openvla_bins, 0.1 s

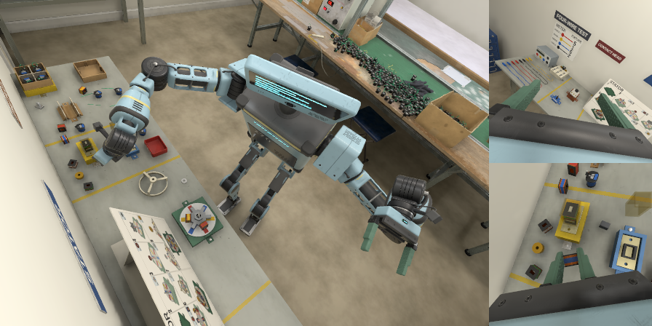R -541 -25 991, -67 22 70, 40 -69 60, 25. L 355 243 662, -50 81 -31, -82 -55 -12, 110. Base. Camera 968, 23 -56 -79

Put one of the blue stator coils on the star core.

128 127 127 128 128 128 1 128 128 128 128 128 128 255 128 128 128
